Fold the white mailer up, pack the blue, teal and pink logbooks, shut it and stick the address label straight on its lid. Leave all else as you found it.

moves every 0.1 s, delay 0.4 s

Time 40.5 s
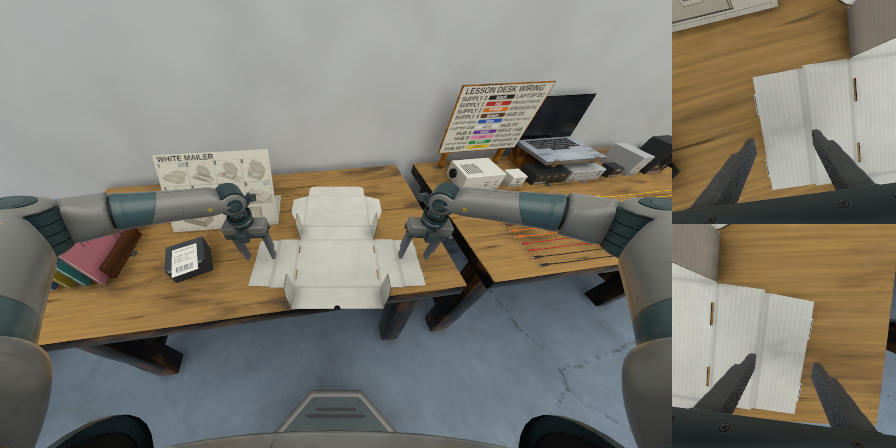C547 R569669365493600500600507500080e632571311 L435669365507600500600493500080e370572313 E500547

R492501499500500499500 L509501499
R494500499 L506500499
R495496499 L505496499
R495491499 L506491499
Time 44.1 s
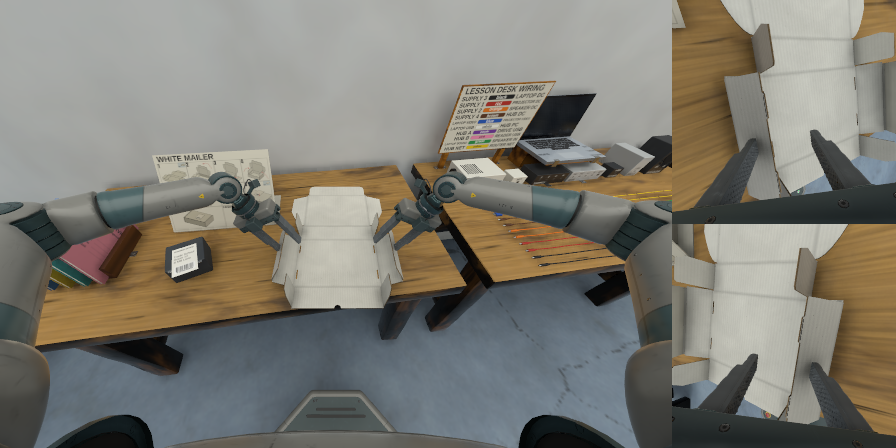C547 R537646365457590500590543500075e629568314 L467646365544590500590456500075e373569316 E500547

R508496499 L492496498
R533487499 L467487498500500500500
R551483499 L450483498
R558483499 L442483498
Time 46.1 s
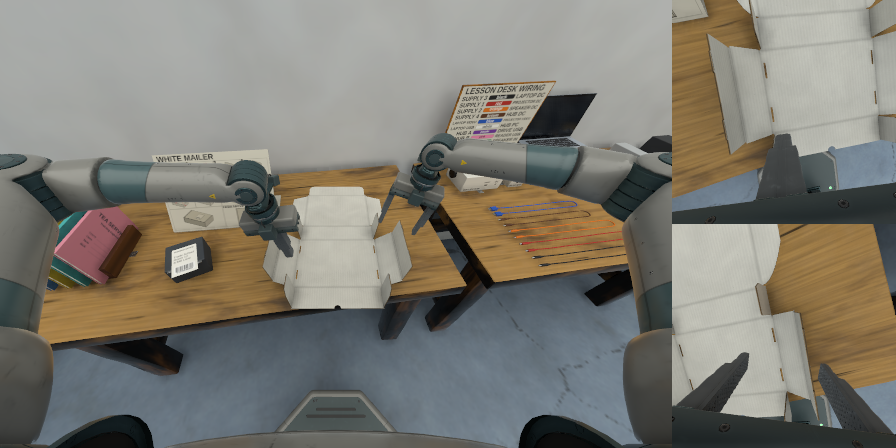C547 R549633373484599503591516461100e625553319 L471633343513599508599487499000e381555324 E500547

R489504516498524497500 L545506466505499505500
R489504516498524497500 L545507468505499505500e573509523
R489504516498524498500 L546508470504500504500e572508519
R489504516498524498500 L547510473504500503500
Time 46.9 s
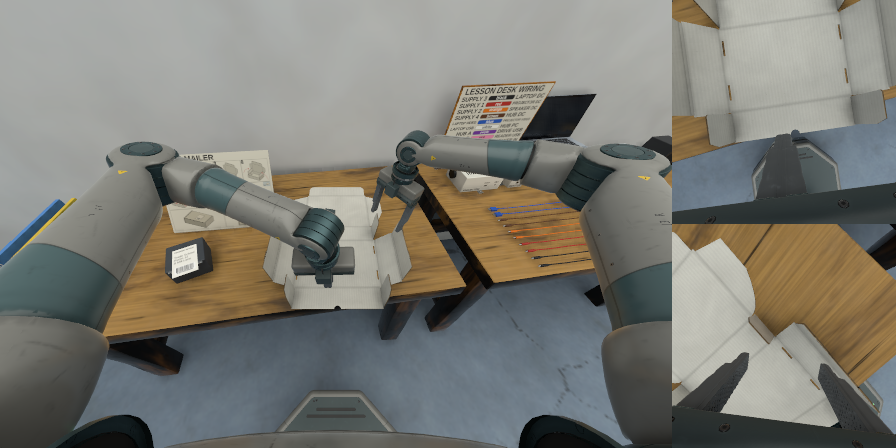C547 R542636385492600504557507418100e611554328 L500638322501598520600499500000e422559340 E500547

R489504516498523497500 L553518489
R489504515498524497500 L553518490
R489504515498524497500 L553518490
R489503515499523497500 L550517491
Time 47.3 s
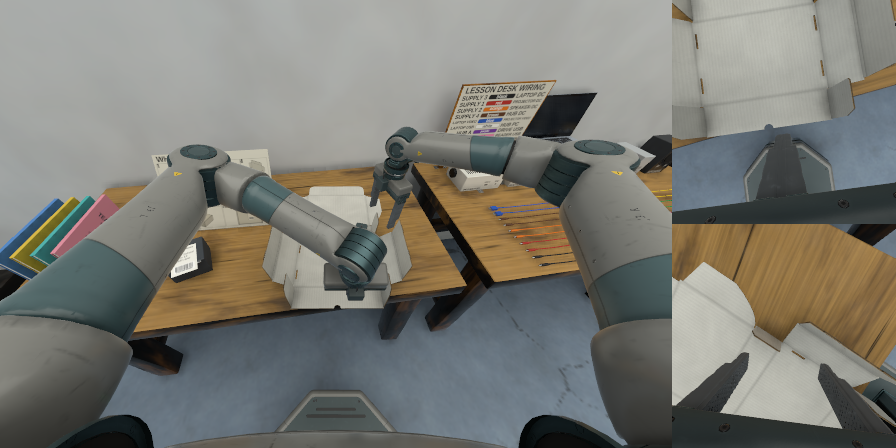C547 R539637390495600503537504407100e603555332 L514642317500598521600500500000e443564341 E500547

R491502510499516498500 L537512493
R494501506500509499500
hold
R498499500
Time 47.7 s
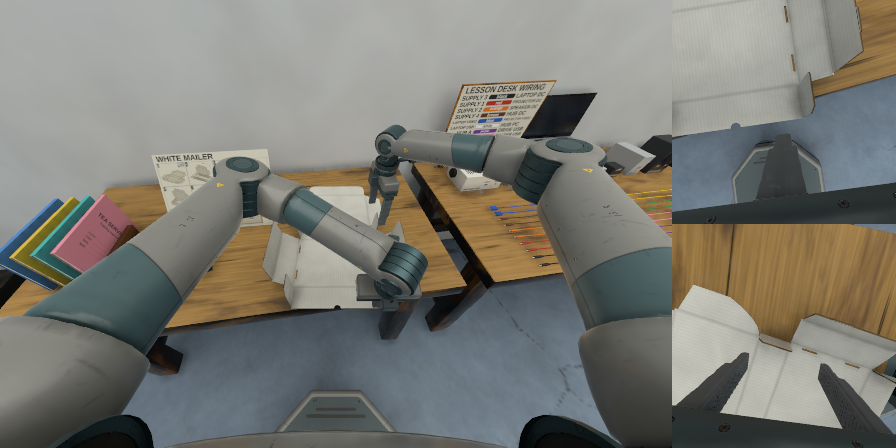C547 R536639395499600500511500401100e594556335 L531648314500598520600501500000e460569338 E500547

hold
hold
hold
hold
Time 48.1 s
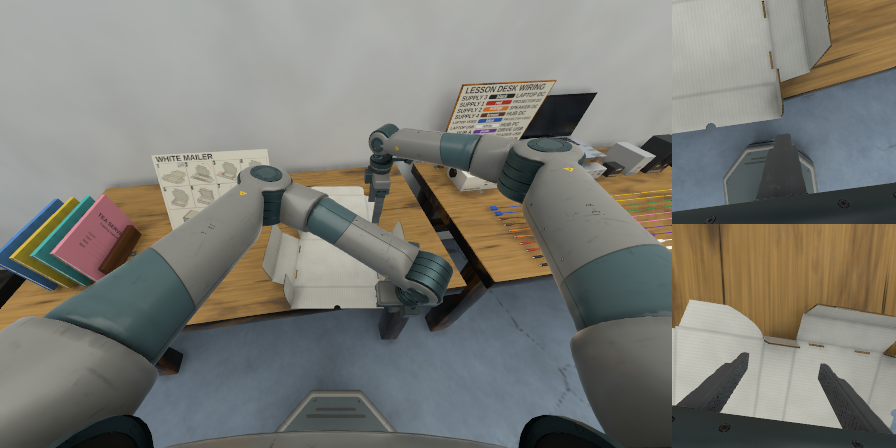C547 R534640397500600500500500400100e591557336 L539651313500598521600500500000e465571337 E500547

R499498499
hold
L498500499
hold
hold
L499499499
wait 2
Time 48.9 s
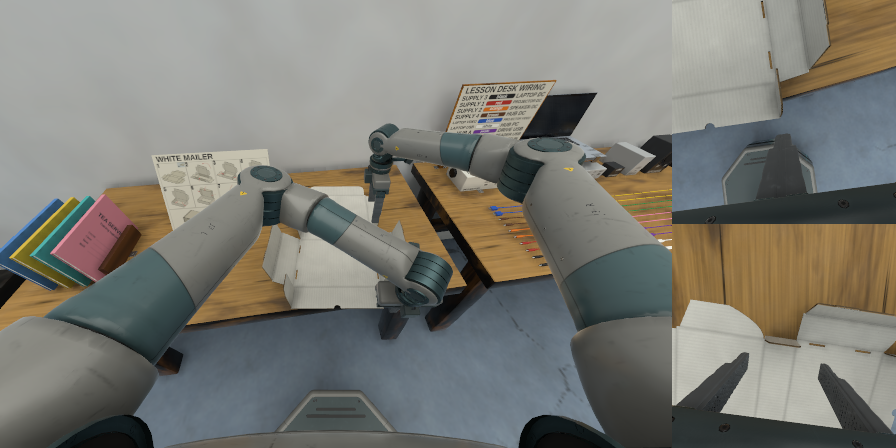C547 R534640397500600500500500400100e592557336 L539651313500598521600500500000e464571337 E500547

R499516500e492508502 L500513505
R499534500 L500526510
R499550500 L499531515
R499555500 L499525517
R500555500 L499515513
R500553499
R500545498
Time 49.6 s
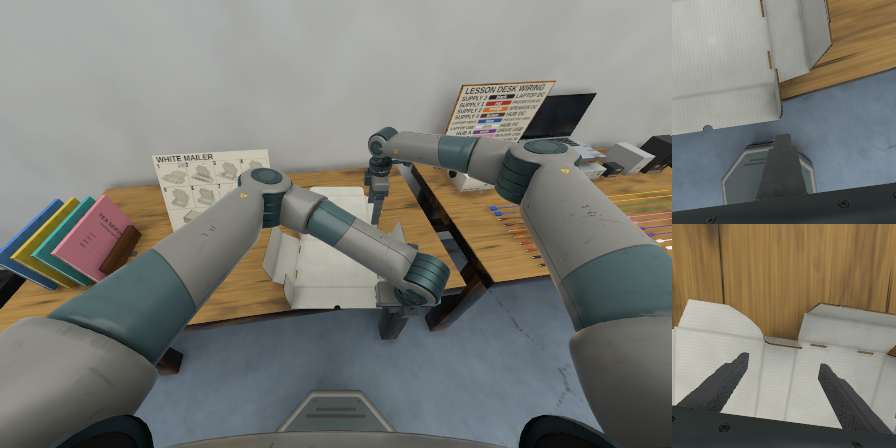C547 R534646398500600500500500400100e590561336 L539656315500598520600500500000e464575337 E500547

R499536498
R499525499 L499499501
R499517499 L499498504501500500500
R499511500 L499491510503500500500
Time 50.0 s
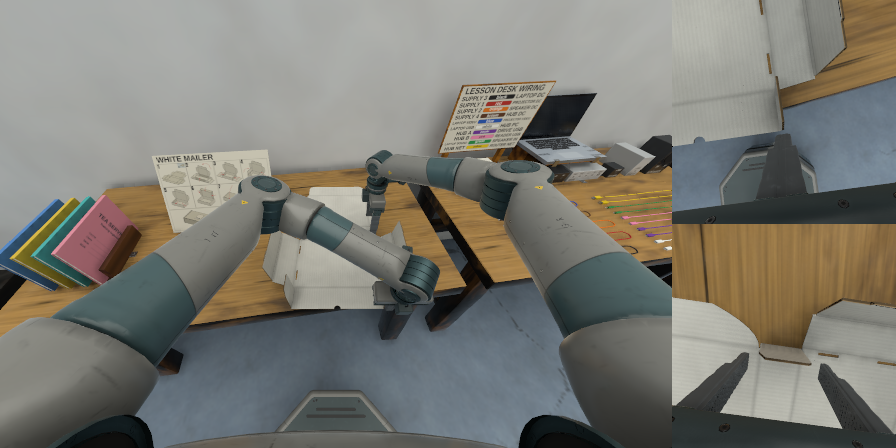C547 R534664398500600499500499400100e586571336 L539661319500598520600500500000e463577336 E500547

R499508499 L499482516506500500500
L498477522508500500500
R500506498 L498477529510500500500
L497481535511500500500
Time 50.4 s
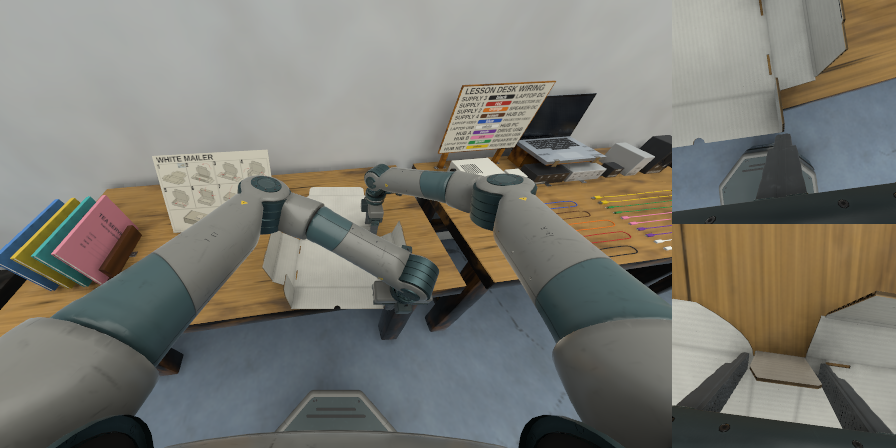C547 R534673398500600500500500400100e584575335 L539661320500598521600500500000e462576336 E500547

L497487539512500500500
L496494542514499500500
L496500542515499500500
L496505540516499500500
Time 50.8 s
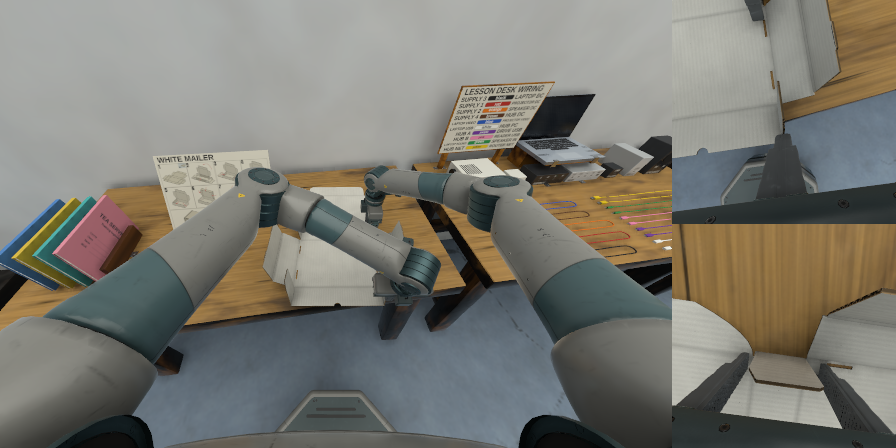C547 R534673399500600500500500400100e583576336 L539655327500596529600500499000e462570339 E500547

L497508536516500501500
L498509531515500501500
L498510527514500501500
L498512522511500500500
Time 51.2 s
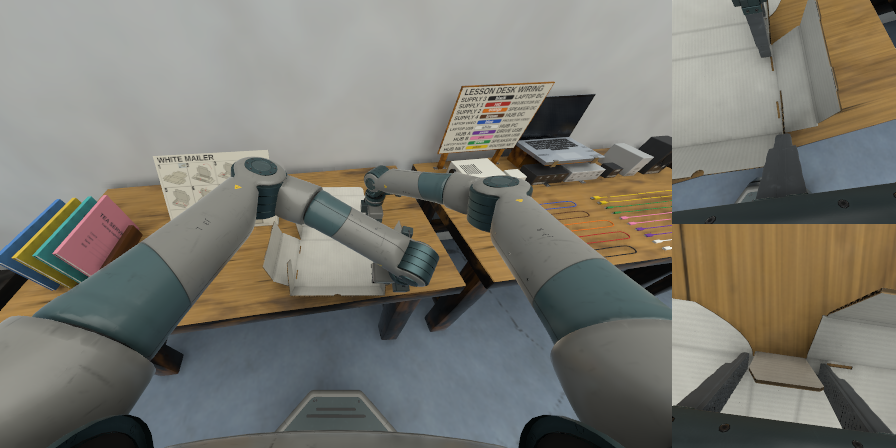C547 R534673399500600500500500400100e583576336 L538652339501591542600499500000e462567339 E500547

L498512517509500500500
hold
L498508504
hold
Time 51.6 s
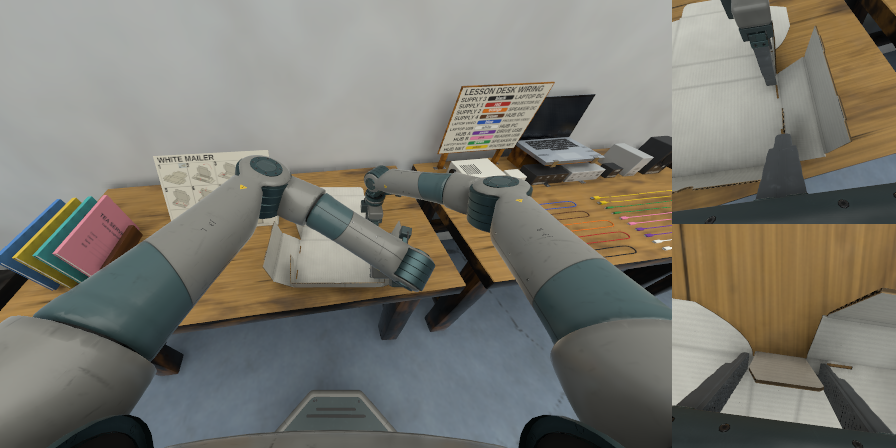C547 R534673399500600500500500400100e584576336 L538653349500582557600500500000e465567339 E500547

hold
R505493499
R510479499500500500496
R516465500
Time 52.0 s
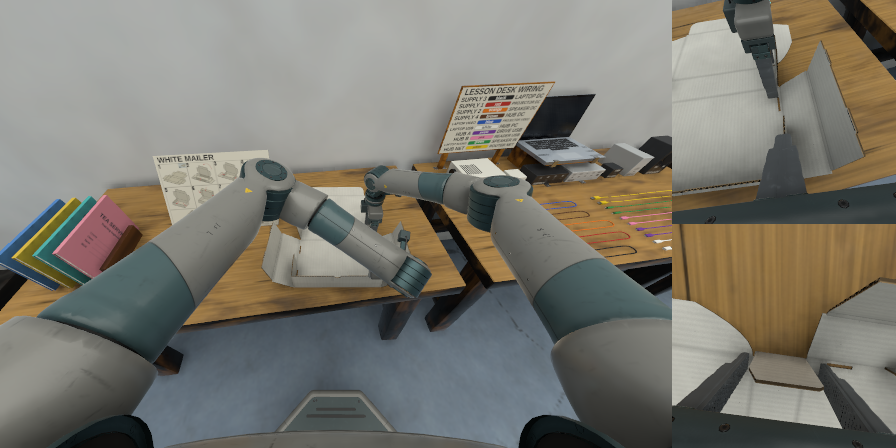C547 R534673399500600500500500400100e584576336 L538654352501578563600499500000e466568338 E500547

R516456499500499500495
R512460492
R507467484
R503474478
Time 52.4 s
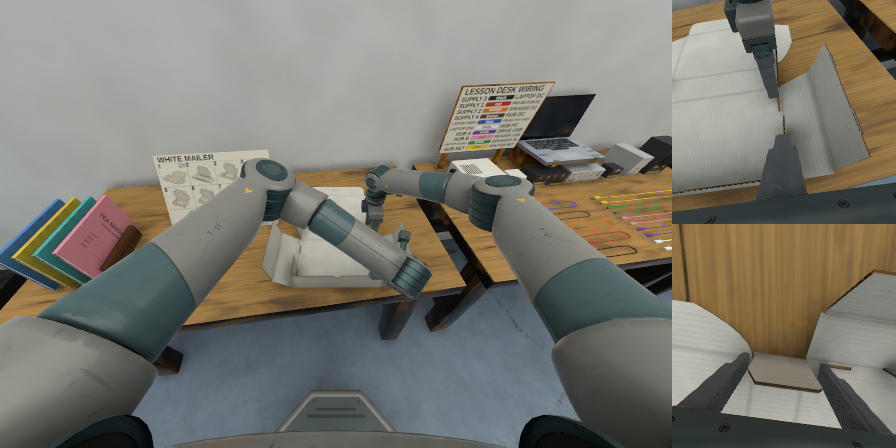C547 R536670399500600500500500400096e587573335 L538654352501578562600499500000e466568338 E500547

R500478474
R499481470
R498485467499500500496
R498490466
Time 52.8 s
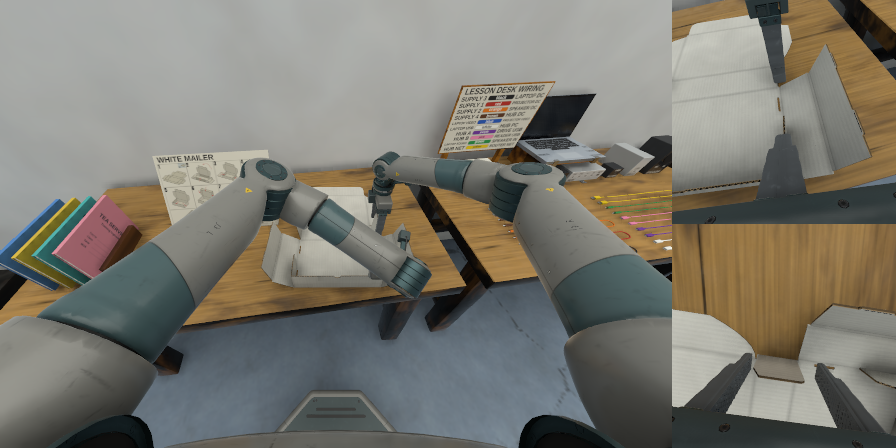C547 R540658396500600500501500400091e595566335 L538654352501578562600499500000e465568338 E500547

R498496466498500500492
R498501467e510499496
R498506467498500500489e508500497
R498510468
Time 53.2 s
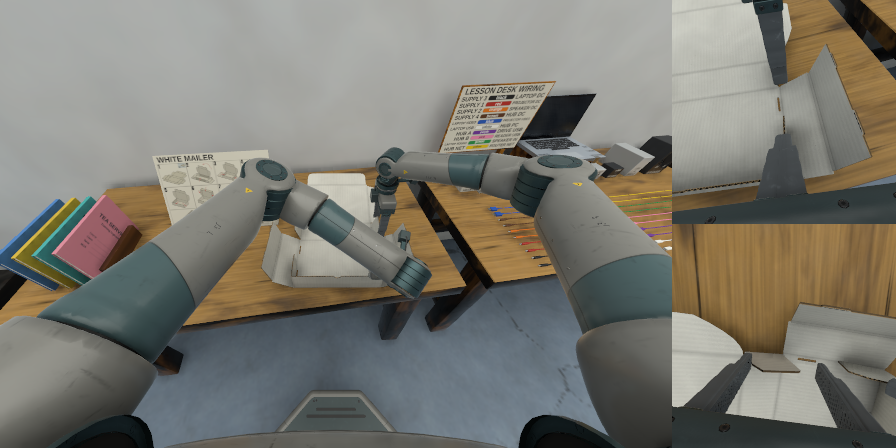C547 R540651387500600502501502400089e602562332 L538654352501578562600499500000e465568338 E500547

R499514468497500500493
R500517472
R500518476
R500518482
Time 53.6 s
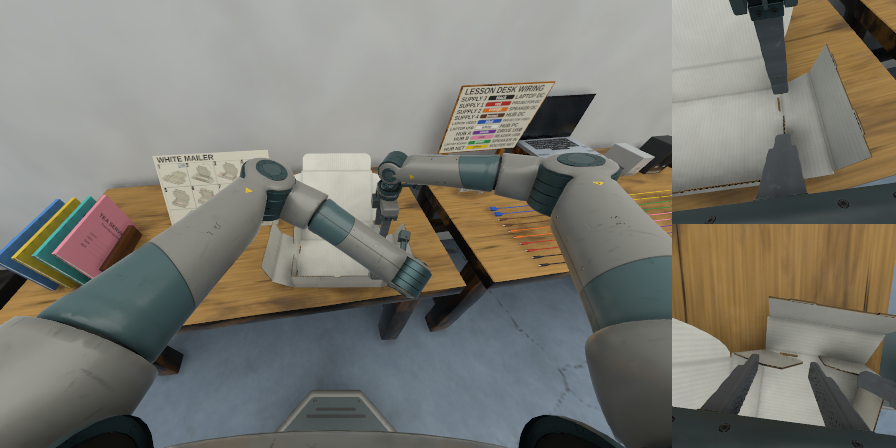C547 R539650378500600503501503400071e607560330 L538654352501578563600499500000e465568338 E500547

R500517487 L499505499
R500514492 L501500499
L503491497498499501500
L503474489495499500500
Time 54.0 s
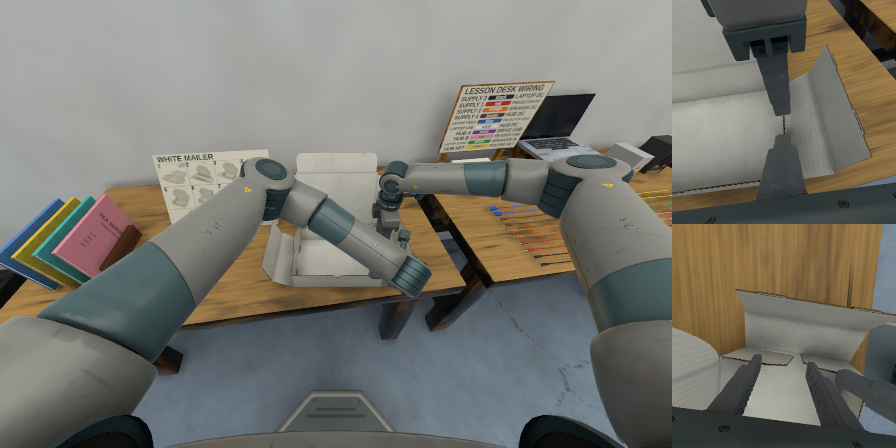C547 R539654371500600501501501400063e609562329 L538654352501578563600499500000e465568339 E500547

L497459483492500500500e491475505
R500507500 L481455481489501498500e469473509
L463461484488502496531
L447470489487502495500
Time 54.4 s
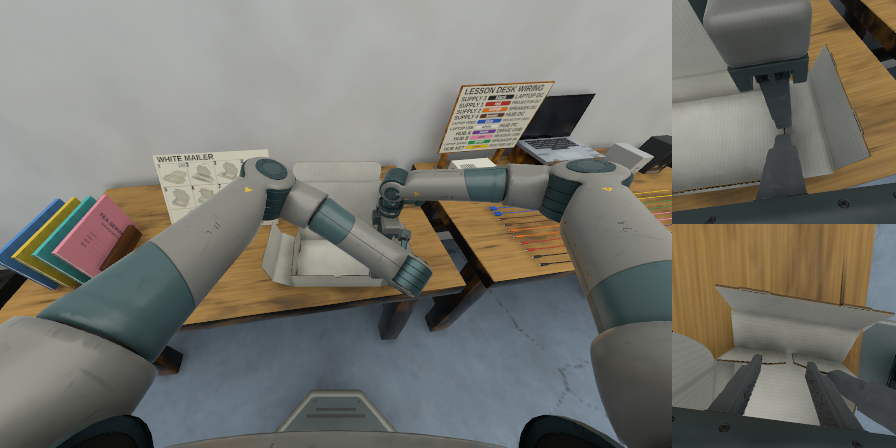C547 R539655369500600501501501400063e610562329 L539652352500579562600500500000e466566339 E500547

L438476493486502494540
L434479494486502494540
L432480495486503494540
L432481495486503494540
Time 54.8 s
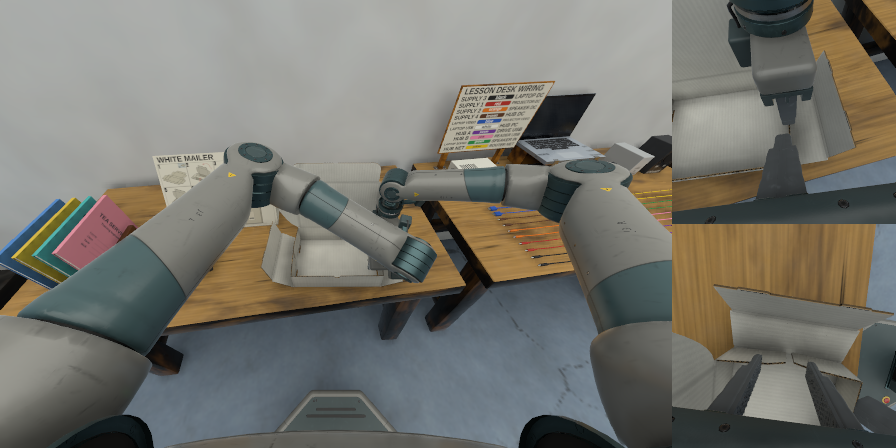C547 R539656369500600500501500400063e609563329 L532640346502585553600498499000e452558342 E500547

L432483497486503494540
L432486501486503493522
L433490505487502493500
L434494511489502493500
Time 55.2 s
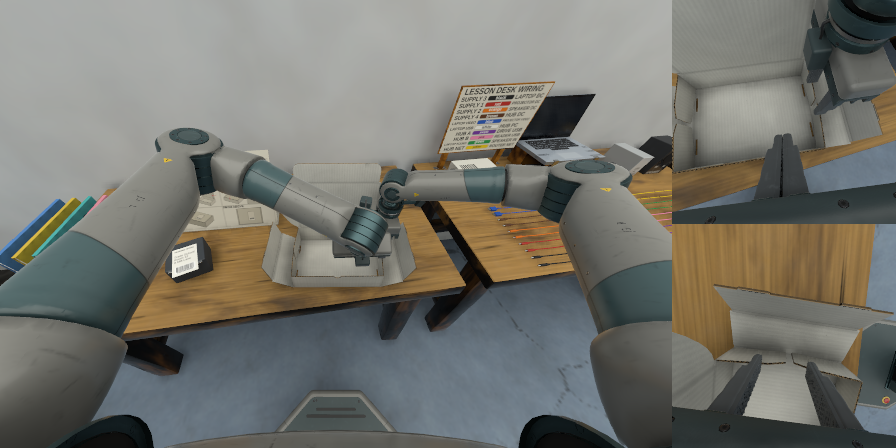C547 R539656368500600500501500400063e610563329 L510633345510592538599490497040e423553341 E500547

L435498516491501493500
L436503521492501493500
L437507524493501493500
L437509527493501492500e445507456
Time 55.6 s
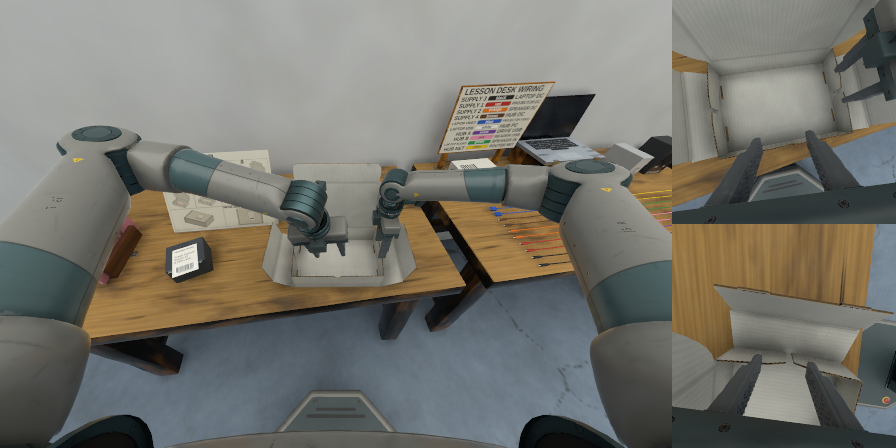C547 R539656368500600500501500400063e610563329 L491629345517595525598483496062e393551332 E500547

L437510528493500492500e452506458
L437509528494500492500
L437509528494500493500
L437509528494501493500
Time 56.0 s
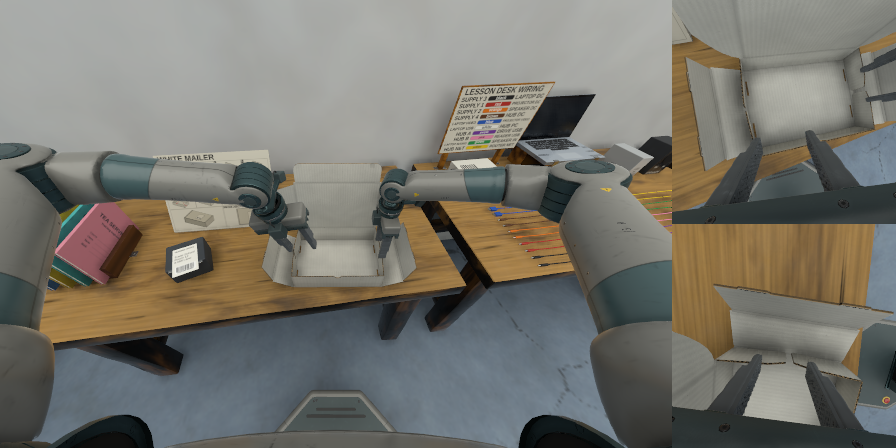C547 R539656368500600500501500400063e610563329 L471630352525595516597475496062e372553318 E500547

L437509528493501493500
L437510528493501493500
L441509527494501493500
L457506519
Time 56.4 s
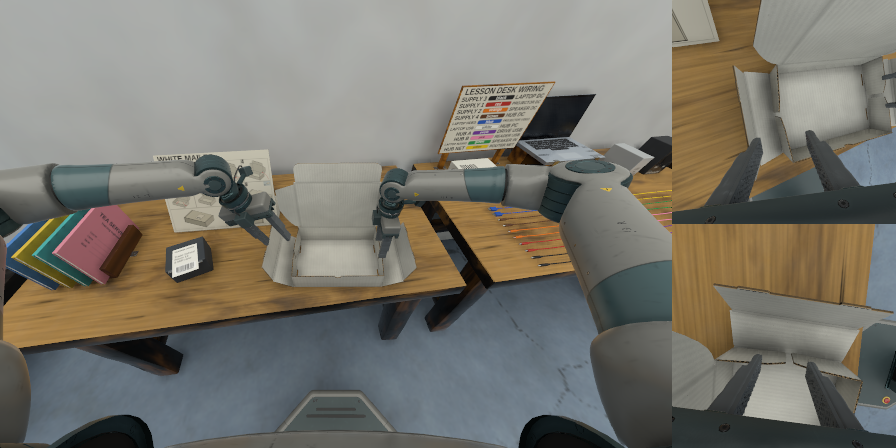C547 R539656368500600500501500400063e610563329 L452633361534594509594466498062e360555306 E500547

L476503511
hold
L498500501500500500500
hold
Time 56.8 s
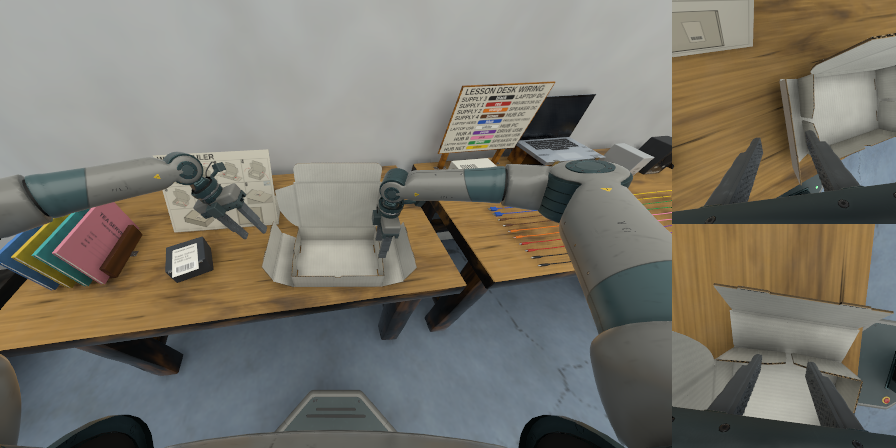C547 R539656368500600500501500400063e611563329 L431636371542591501591458500062e356559301 E500547

hold
hold
hold
hold
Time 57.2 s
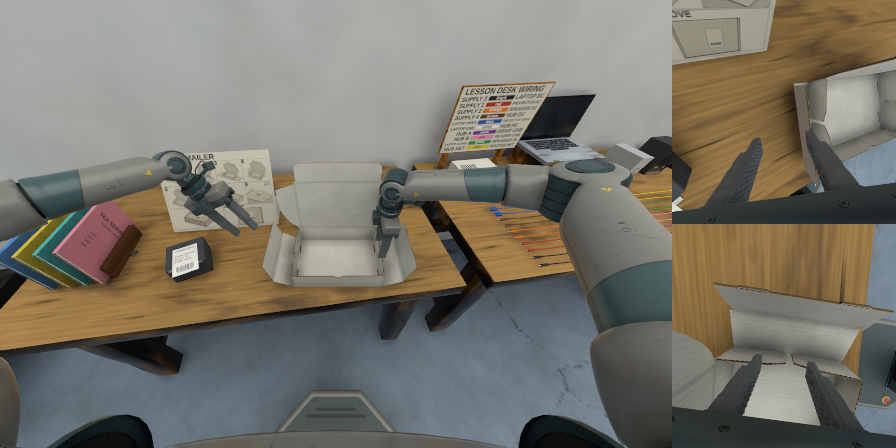C547 R539656368500600500501500400063e610563329 L428636372543590501590457500062e355559300 E500547

L502499500
L503500501
hold
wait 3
L504519501500500499500e506507507
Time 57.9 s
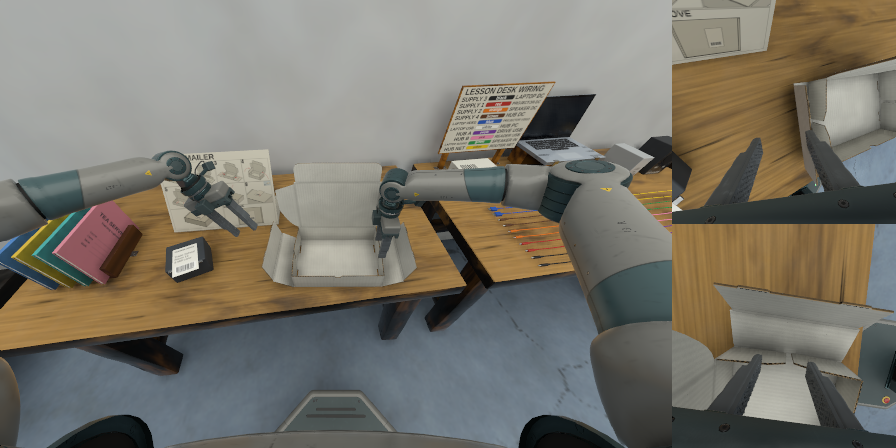C547 R539656368500600500501500400063e610563329 L428636372543590501590457500062e356559301 E500547

L508537502500501497500
L518549502500501493500
L529546502500501491500
L538528501500500496500
L544509500500500504500
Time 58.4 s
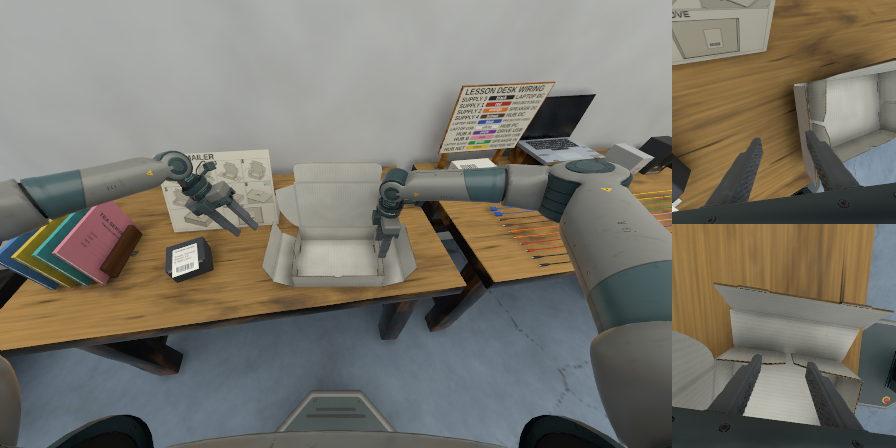C547 R539656369500600500501500400063e610563329 L429639372543590500590457500062e357561302 E500547

L547492500501500511500e526486531
L549485500501500515500e533476538
L548485499500500518500e540473542
L546489499500500521500e549475545
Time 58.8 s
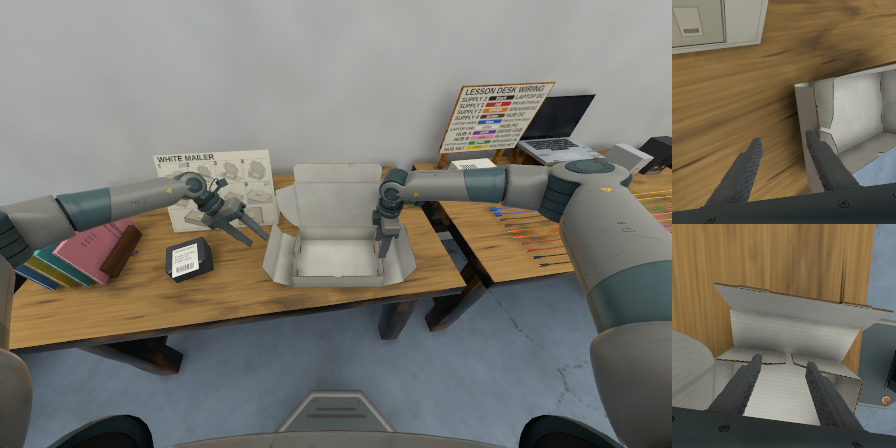C547 R540656368500600500501500400063e611563329 L439652373548588499588452500062e362568306 E500547

L543496499500500523500
L540504500500500524500
L535515500500500523500
L529525500500500521500
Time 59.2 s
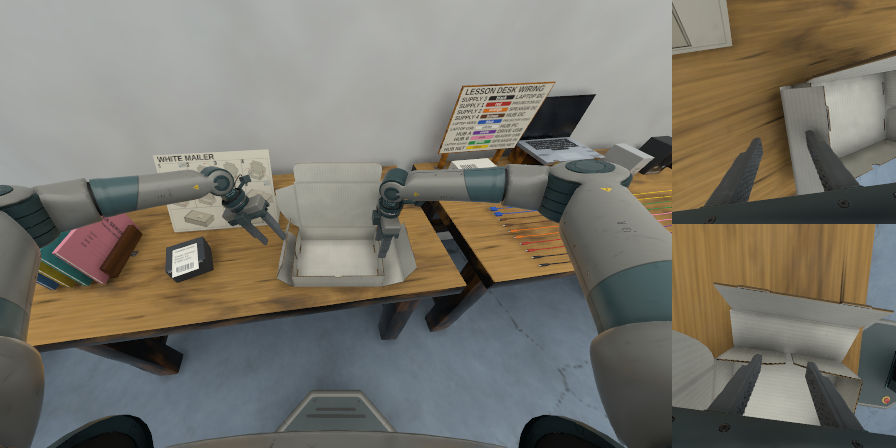C547 R539655368500600500501500400063e610562329 L452648373535594500594465499062e372560318 E500547

L521530500500500515500
L514532500500500508496
L508531499
L505531499500500501493
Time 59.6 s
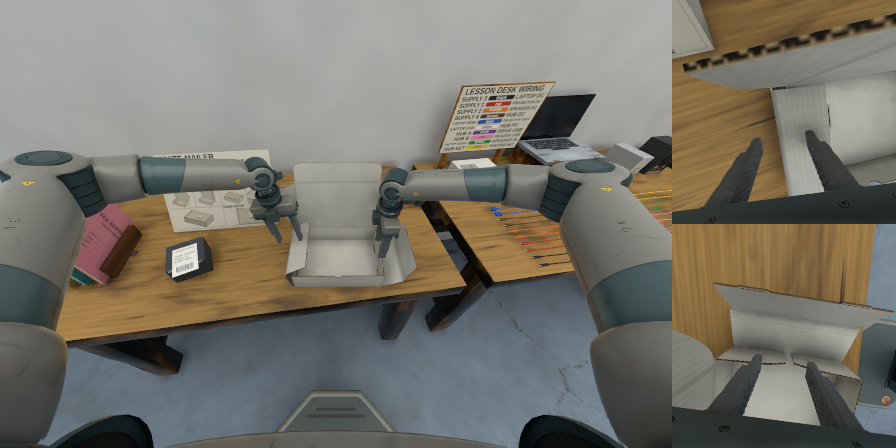C547 R539656368500600500501500400063e610563329 L465651373507600500600493500062e392556331 E500547

L502532499
L499532499500501500493
L497528499
L496521500500501500494
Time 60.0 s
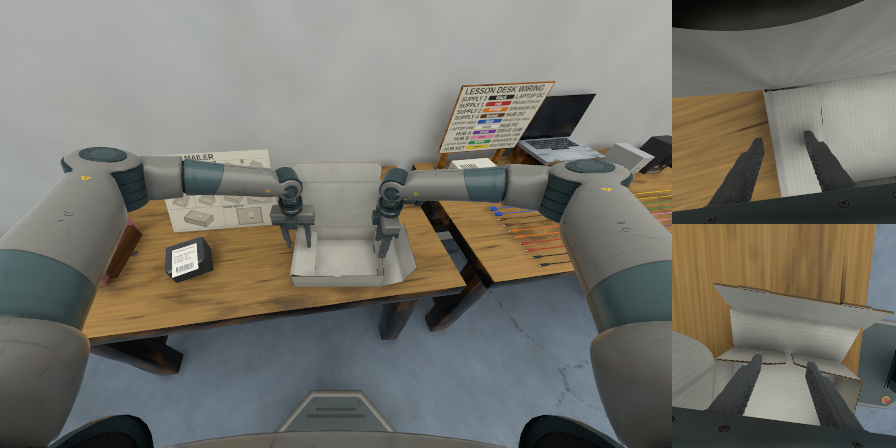C547 R539656368500600500501500400063e610563329 L469659373500600500600500500051e400561334 E500547

L494513500
L492506500500500500490
L491500500
L491498500
